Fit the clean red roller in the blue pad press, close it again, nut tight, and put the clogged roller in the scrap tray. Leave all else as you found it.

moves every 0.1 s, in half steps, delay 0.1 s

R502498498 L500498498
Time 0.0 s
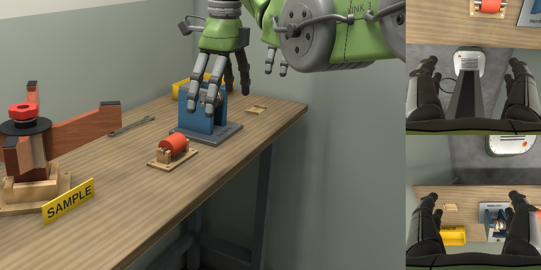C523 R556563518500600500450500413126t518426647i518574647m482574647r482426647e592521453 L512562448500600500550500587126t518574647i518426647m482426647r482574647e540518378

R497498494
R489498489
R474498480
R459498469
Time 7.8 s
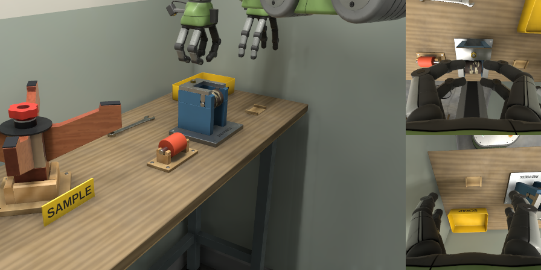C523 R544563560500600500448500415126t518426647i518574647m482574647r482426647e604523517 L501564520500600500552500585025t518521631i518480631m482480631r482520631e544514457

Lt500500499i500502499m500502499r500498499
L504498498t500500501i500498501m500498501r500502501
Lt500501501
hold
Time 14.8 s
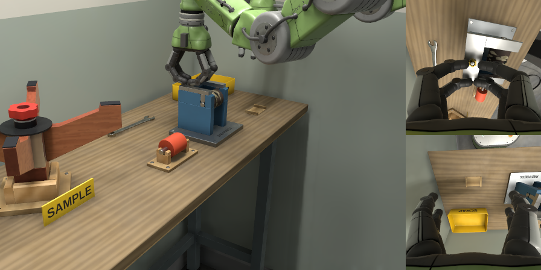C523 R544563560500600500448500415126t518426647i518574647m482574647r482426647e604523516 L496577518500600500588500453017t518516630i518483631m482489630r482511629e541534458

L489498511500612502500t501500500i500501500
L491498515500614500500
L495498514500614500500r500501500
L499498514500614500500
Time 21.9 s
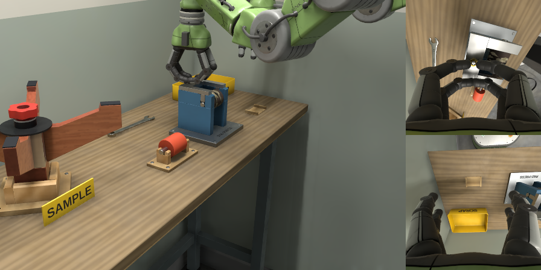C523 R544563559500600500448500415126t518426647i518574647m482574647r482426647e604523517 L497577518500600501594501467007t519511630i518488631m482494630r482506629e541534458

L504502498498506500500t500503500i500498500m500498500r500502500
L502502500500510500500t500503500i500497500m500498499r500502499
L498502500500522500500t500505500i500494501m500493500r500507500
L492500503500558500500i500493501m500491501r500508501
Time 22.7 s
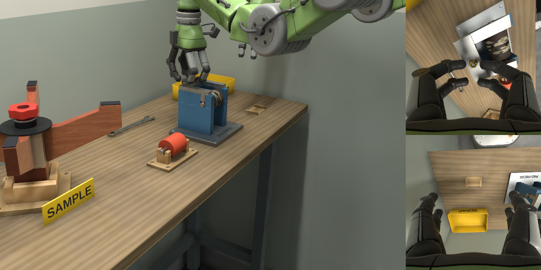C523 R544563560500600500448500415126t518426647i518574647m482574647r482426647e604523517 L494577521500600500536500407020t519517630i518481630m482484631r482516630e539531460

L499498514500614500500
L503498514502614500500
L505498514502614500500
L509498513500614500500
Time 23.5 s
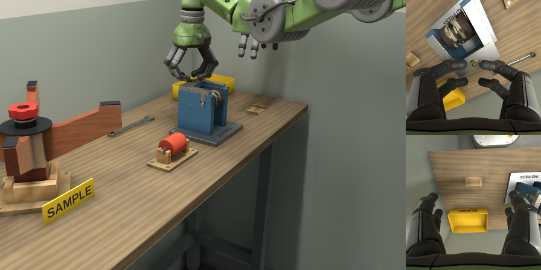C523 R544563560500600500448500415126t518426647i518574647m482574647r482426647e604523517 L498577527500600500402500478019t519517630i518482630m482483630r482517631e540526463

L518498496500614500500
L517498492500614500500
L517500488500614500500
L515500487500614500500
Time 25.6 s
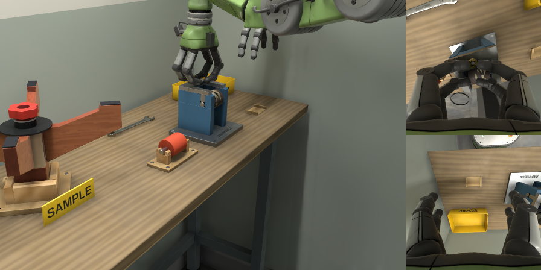C523 R544563560500600500448500415126t518426647i518574647m482574647r482426647e604523517 L501577519500600500576500565009t519512631i518486630m482489630r482511630e545521455

Lt500502500i500499500m500505500r500495500
Lm500505500r500495500
Lt500497498i500506497m500504497r500495497
Lt500495498i500507497m500504497
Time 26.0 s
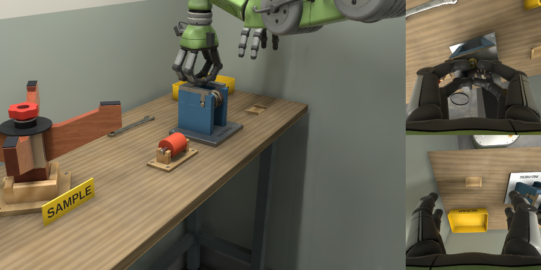C523 R544563560500600500448500415126t518426647i518574647m482574647r482426647e604523517 L501577519500600500576500565010t519512630i518486630m482494631r482507631e545521455

hold
hold
L502500498500492500500
L506502501500452500500
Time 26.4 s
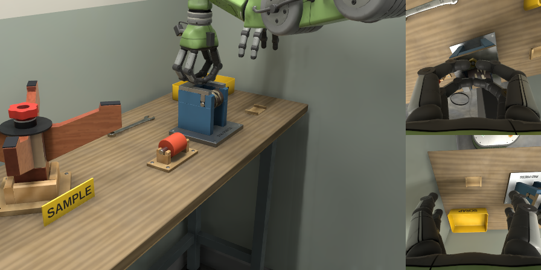C523 R544563560500600500448500415126t518426647i518574647m482574647r482426647e604523517 L501577519500600500575500567007t519511630i518487630m482494630r482506630e545521455

L511502507500410500500
L509502511500388500500
L507502513500384500500
L503502514500382500500
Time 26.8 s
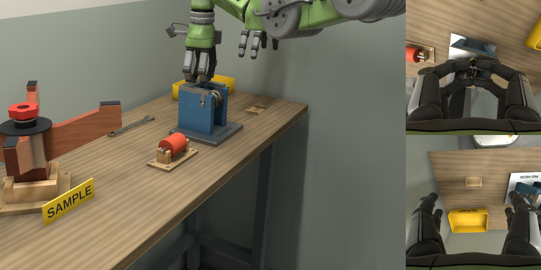C523 R544563560500600500448500415126t518426647i518574647m482574647r482426647e604523517 L503577522499600500509500600008t519511630i518488630m482494630r482506630e545524457

L499502514500382498500
L495502512500382498500t500495498i500506497m500505497r500495497
L493502509500382500500
L489502507500382500500i500507497m500506497r500494497
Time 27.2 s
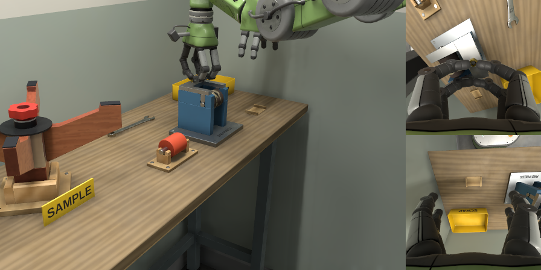C523 R544563560500600500448500415126t518426647i518574647m482574647r482426647e604523517 L501577526499600500429500571007t519512630i518488630m482494629r482506629e543525461

L488502503500382500500t500494497i500508497
L486502499500382500500t500493497i500509496m500507496r500493496
L486502495502382500500
L485502491502382500500t500492496i500510495m500509495r500491495
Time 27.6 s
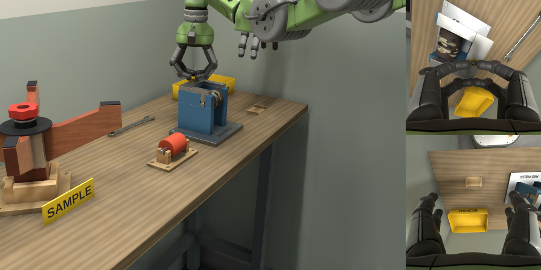C523 R544563560500600500448500415126t518426647i518574647m482574647r482426647e604523516 L498577527499600500400499491007t519512631i518488630m482494629r482506629e540527463

L487504487500382500500t500491495i500511494m500509494r500491494
L491504485500384500500
L492502483500382500500t500490494i500512493m500511493r500489493
L496502480502382500500i500513493r500488493
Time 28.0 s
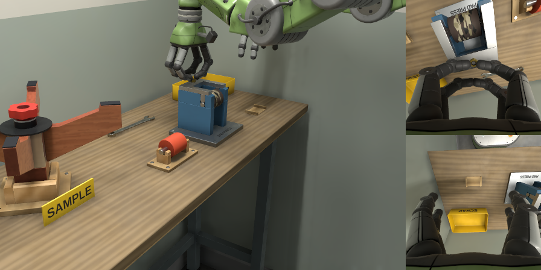C523 R544563560500600500448500415126t518426647i518574647m482574647r482426647e604523516 L494577525499600500443499418007t519512631i518488630m482494629r482506629e539528463

L500504478502384500500t500489493i500514491m500512492r500488492
L504504478500382500500
L508502477500382500500t500489493i500516490m500514491r500486491
L512502479500382500500
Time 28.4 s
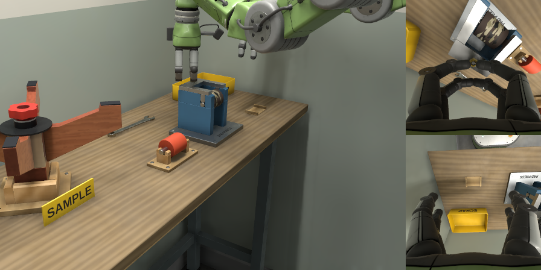C523 R544563559500600500448500415126t518426647i518574647m482574647r482426647e604523516 L494577521499600500527500404007t519511630i518487630m482494629r482506629e539532460

L515504483500384500500t500488492i500518489m500515490r500485490
L517502484500384500500i500519488m500516489r500484489
L519502488500392498500
L513502493500432498500t499487491i500520487m500517488r500483488
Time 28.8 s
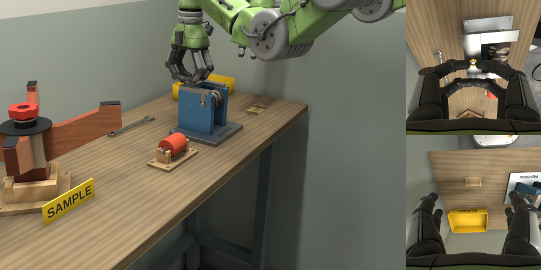C523 R544563559500600500448500415126t518426647i518574647m482574647r482426647e604523516 L496577518500600500590500456007t519511630i518487630m482494629r482506629e541535458

L508502495500474500500
Lt500486490i500522485m500518486r500481486
hold
Lt500489492i500518489m500514490r500485490
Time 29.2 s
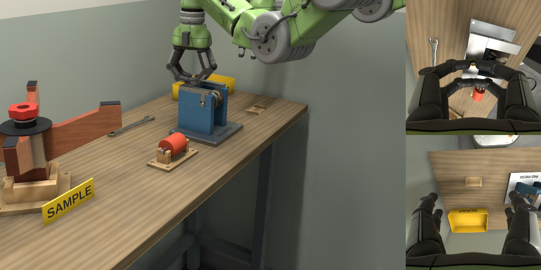C523 R544563560500600500448500415126t518426647i518574647m482574647r482426647e604523517 L497577518499600500594501467007t519510630i518487631m482495629r482505629e541535458

Lt500496498i500507497m500505498r500495498
L504504498500502500500t499501500i500500501m500499501r500501501
L502504498500504500500t500502500i500499500m500498500r500502500
L502502498498504500500t500503500i500498500m500498500r500502500
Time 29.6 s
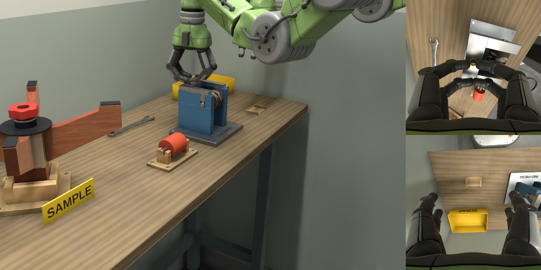C523 R544563559500600500448500415126t518426647i518574647m482574647r482426647e604523517 L497577518499600501594501465008t518511630i518487630m482493630r482507630e541535458

L502502498498510500500t500503500i500497500m500498499r500503499
L500502500500524500500t500505500i500494501m500493500r500507500
L494500503500558500500i500493500m500491500r500508500
L489498507500594500500i500494500m500492501r500507501
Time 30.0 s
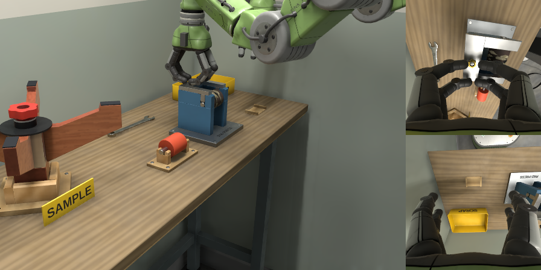C523 R544563560500600500448500415126t518426647i518574647m482574647r482426647e604523517 L496577518500600500584500445019t518516630i518482631m482488629r482513630e541535458

L489496511500610500500i500499500
L491498513500614500500i500502500m500498501
L495498514500614500500i500504500
L499498514500614500500
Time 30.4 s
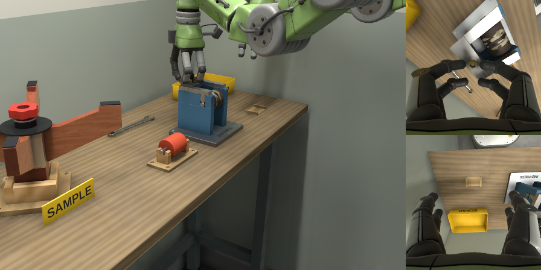C523 R544563560500600500448500415126t518426647i518574647m482574647r482426647e604523517 L494577522500600500515500401020t518517630i518481631m482483630r482517630e539531461

L503498514500614500500
L507498513500614500500
L511498513500614500500
L513498511500614500500
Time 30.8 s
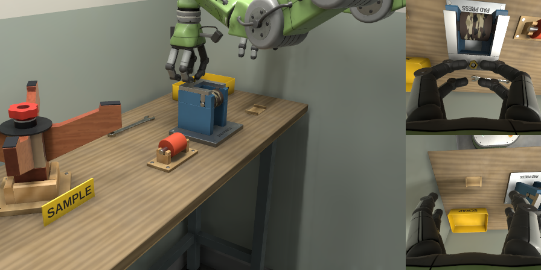C523 R544563560500600500448500415126t518426647i518574647m482574647r482426647e604523517 L495577525500600499435500424018t518517630i518483630m482483630r482517630e539529463

L515498507502614500500
L516500505502614500500
L518498500500614500500
L518498496500614500500
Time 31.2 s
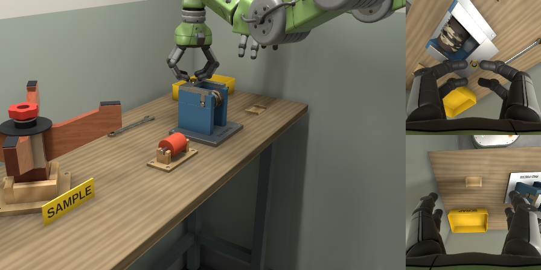C523 R544563560500600500448500415126t518426647i518574647m482574647r482426647e604523517 L499577527500600500400500500018t518517630i518483630m482483630r482517630e541527463

L518498494500614500500
L517500490500612500500
L515500487500612500500
L511498485500614500500
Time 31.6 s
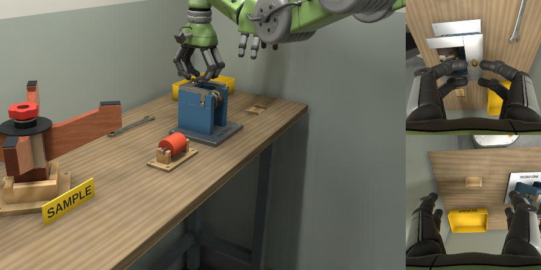C523 R544563560500600500448500415126t518426647i518574647m482574647r482426647e604523517 L502577525500600500434500575018t518517630i518483630m482483630r482517630e543526461

L508498481500614500500
L506498479500614500500
L502500480500614500500
L496500482500614500500
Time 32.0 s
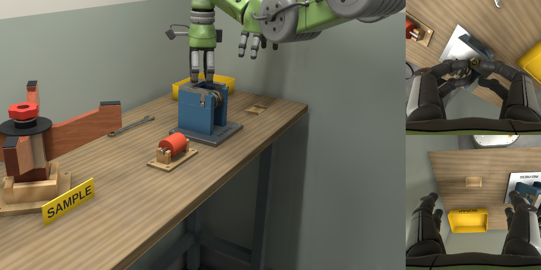C523 R544563560500600500448500415126t518426647i518574647m482574647r482426647e604523517 L503577521500600500514500599018t518517630i518483630m482483630r482517630e545525457

L492500483500614500500
L493498485500606500500
L495498490500566500500
L499498494500524500500
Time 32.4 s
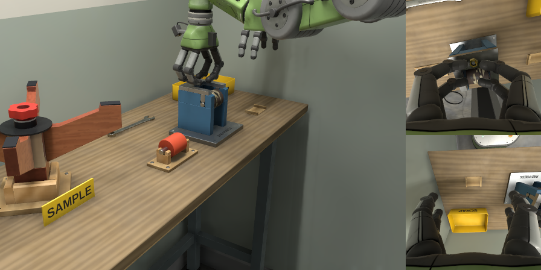C523 R544563560500600500448500415126t518426647i518574647m482574647r482426647e604523517 L501577519500600500575500566018t518517630i518483630m482483630r482517630e545523455

hold
L502498498500500500500
hold
Lt500497500i500503500m500503500r500498500
Lt500495500i500505500m500505500r500495500
Li500505500
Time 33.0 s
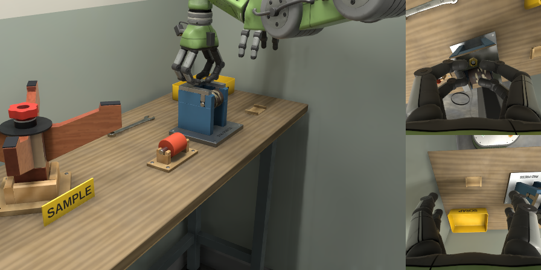C523 R544563560500600500448500415126t518426647i518574647m482574647r482426647e604523517 L501577519500600500576500565016t518516630i518484631m482484630r482516630e545523455

Lt500496500i500505500m500505500r500495500
Lt500497500i500501500m500505500r500495500
Lt500502500m500505500r500495500
Li500499499m500505500r500495500
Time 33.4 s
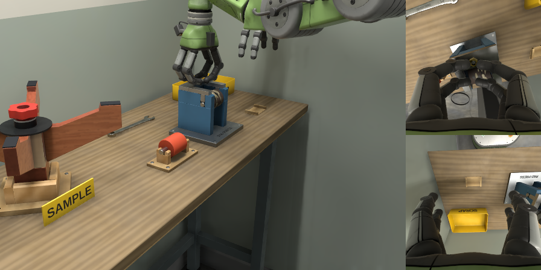C523 R544563559500600500448500415126t518426647i518574647m482574647r482426647e604523517 L501577519500600500576500565009t518512631i518487631m482490631r482510630e545523455

Lm500505500r500495500
Lt500496498i500506497m500504497r500496497
Lt500494498i500508497m500505496r500496496
Li500507498m500504497r500496497
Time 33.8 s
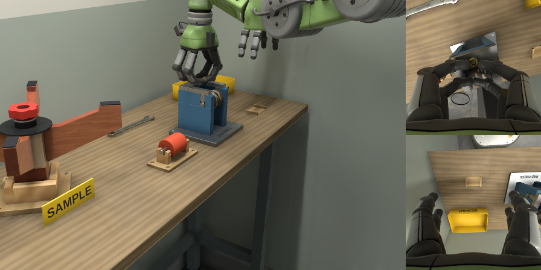C523 R544563560500600500448500415126t518426647i518574647m482574647r482426647e604523517 L501577519500600500576500565008t518512630i518488630m482494630r482506630e545523455

hold
L502502500500492500500t500497499
L506502505500452500500i500506497
L511502511500408500500
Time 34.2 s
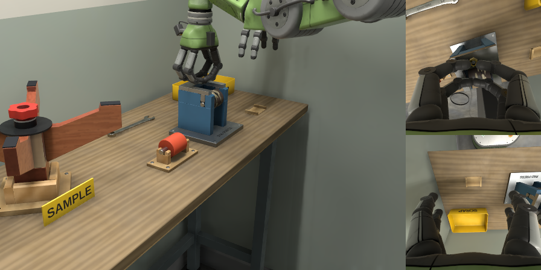C523 R544563559500600500448500415126t518426647i518574647m482574647r482426647e604523517 L502577519500600500572500570007t518511630i518488630m482494630r482506630e545523456

L509502515500388500500
L505502516500384500500
L501502516500384500500
L497502514500384500500
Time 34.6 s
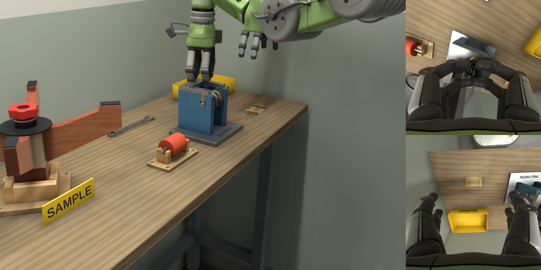C523 R544563560500600500448500415126t518426647i518574647m482574647r482426647e604523517 L503577523499600500498500600007t518512630i518488630m482494630r482506630e544525459

L493502513500382500500
L491502511500382500500
L489502507502382500500
L486502503502382500500
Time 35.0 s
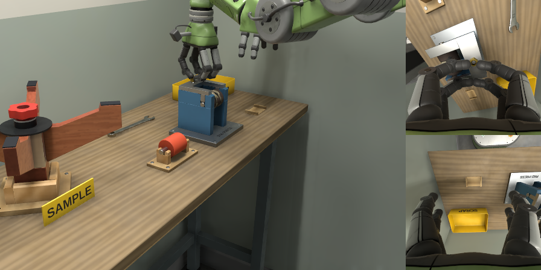C523 R544563560500600500448500415126t518426647i518574647m482574647r482426647e604523517 L501577526499600500422500563007t518512630i518488630m482494630r482506630e542527462

L484502499500382498500
L484502495500382498500
L485504491500384500500
L487504487500384500500
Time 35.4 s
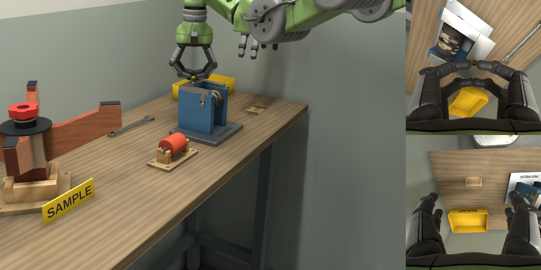C523 R544563560500600500448500415126t518426647i518574647m482574647r482426647e604523517 L497577527500600500402500480007t518512630i518489630m482494630r482506630e540527464

L489502485500382500500t500495498i500507497m500505497r500495497
L492502483500382500500
L494504480500382502500
L498504478500382500500t500494497i500508495m500506496r500494496
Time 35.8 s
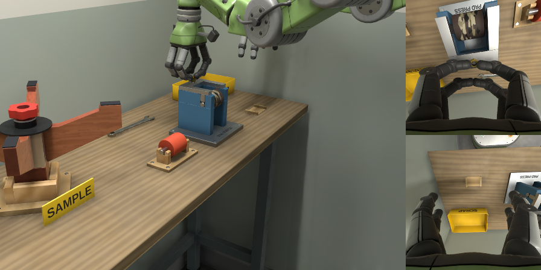C523 R544563560500600500448500415126t518426647i518574647m482574647r482426647e604523516 L494576525500600500452500412007t518512630i518489630m482494629r482506629e538529463

L502504478500382500500
L506504477500382500500t500493497i500510495m500508496r500492496
L510504479500384500500
L514504481500384500500t500493497i500512494m500509495r500491495
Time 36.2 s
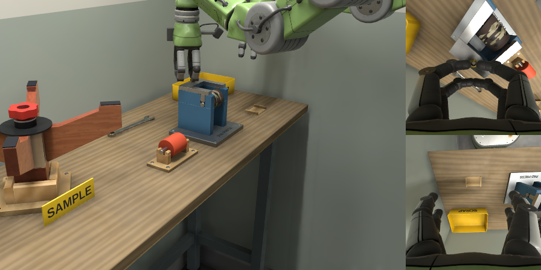C523 R544563559500600500448500415126t518426647i518574647m482574647r482426647e604523516 L494576521500600500537500407007t518511630i518488630m482494629r482506629e539533460

L517504484500384500500t500492496i500513493m500510494r500490494
L517504488498390500500t500492495i500514492m500511493r500489493
L513504493498432500500
L508504495500474500500t500491495i500516491m500512492r500488492
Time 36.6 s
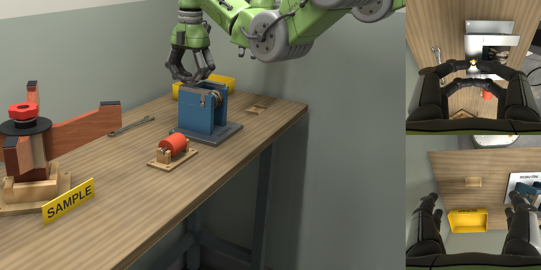C523 R544563559500600500448500415126t518426647i518574647m482574647r482426647e604523517 L497576518500600500592500462007t518511630i518488630m482494630r482506629e541535458

hold
Lt500490494i500517490m500514491r500486491
L504504498498502500500t500492495i500514492m500511493r500489493
Lt500497498i500505497m500504498r500497498
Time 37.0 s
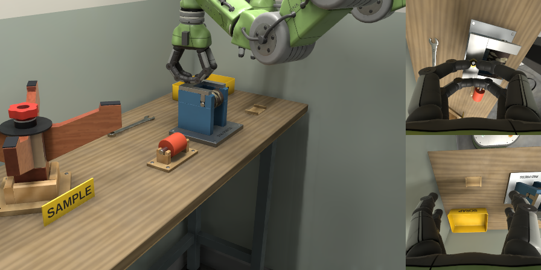C523 R544563559500600500448500415126t518426647i518574647m482574647r482426647e604523517 L497576518500600501594500466007t518511630i518488630m482495629r482505629e541535458

Lt500501500i500499500m500499500r500501500
L504504498498504500500t500502500m500498500r500502500
L502502498498506500500t500503500i500498500m500498500r500502500
L502502498500510500500t500503500i500497501m500498500r500502500
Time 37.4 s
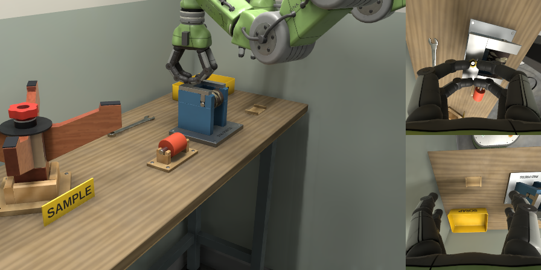C523 R544563560500600500448500415126t518426647i518574647m482574647r482426647e604523517 L497577518500600500593500464010t518513630i518486630m482493630r482508629e541535458

L500502498500522500500t500506500i500494501m500493500r500507500
L494500503500558500500t500504501i500494501m500491501r500508501
L489498507500594500500i500495501r500507501
L489498511500610500500i500499500
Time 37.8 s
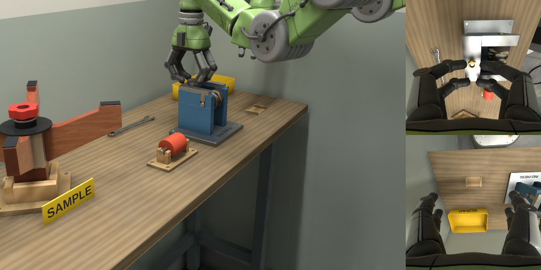C523 R544563560500600500448500415126t518426647i518574647m482574647r482426647e604523517 L496577519500600500571500430021t518518631i518480631m482485630r482515630e540534459

L491498513500614500500i500502500m500498500r500502501
L495498514502614500500
L499500514502614500500r500501500
L503498514500614500500i500501500
